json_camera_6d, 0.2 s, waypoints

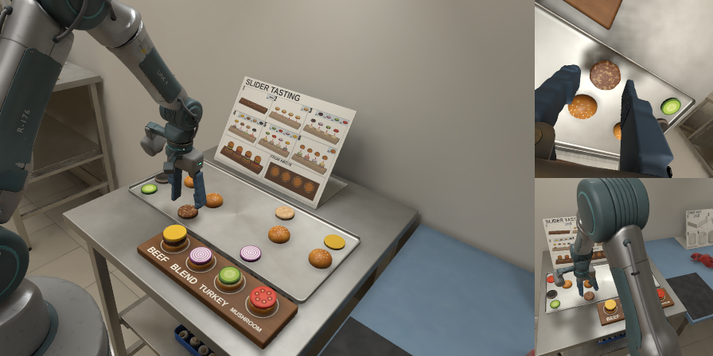R -241 46 1027, -16 82 55, -89 -36 28, 63. Base. Camera 648, 6 -85 -52
{"arm": {"position": [-0.241, 0.046, 1.027], "rotation": [-0.429, 0.440, -0.789, -0.889, -0.359, 0.284], "gripper": 0.063}, "base": [0.000, 0.000, 0.000]}

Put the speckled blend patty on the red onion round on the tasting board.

{"arm": {"position": [-0.241, 0.048, 1.027], "rotation": [-0.430, 0.443, -0.787, -0.889, -0.362, 0.282], "gripper": 0.063}, "base": [0.000, 0.000, 0.000]}
